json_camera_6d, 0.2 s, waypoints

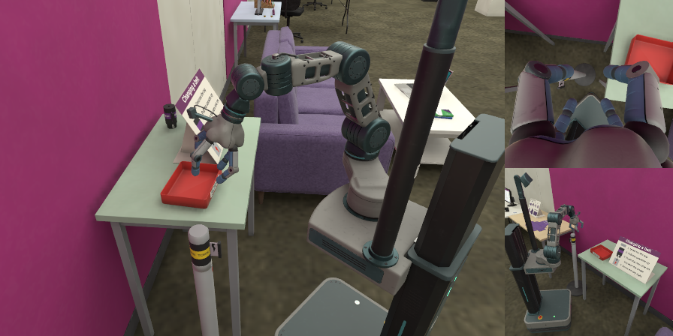R -118 -1 986, -40 79 46, 61 -14 78, 76, tips 0 -48 157, 47 0 157, 0 47 157, -47 0 157. Base. Camera 833, 0 -83 -56
{"arm": {"position": [-0.118, -0.001, 0.986], "rotation": [-0.681, -0.598, 0.424, 0.611, -0.144, 0.778], "gripper": 0.076, "thumb": [0.000, -0.048, 0.157], "index": [0.047, 0.000, 0.157], "middle": [0.000, 0.047, 0.157], "ring": [-0.047, 0.000, 0.157]}, "base": [0.000, 0.000, 0.000]}

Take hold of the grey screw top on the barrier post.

{"arm": {"position": [-0.134, 0.035, 0.968], "rotation": [-0.584, -0.546, 0.601, 0.776, -0.157, 0.611], "gripper": 0.081, "thumb": [0.000, -0.051, 0.157], "index": [0.051, 0.000, 0.157], "middle": [0.000, 0.050, 0.157], "ring": [-0.051, 0.000, 0.157]}, "base": [0.000, 0.000, 0.000]}
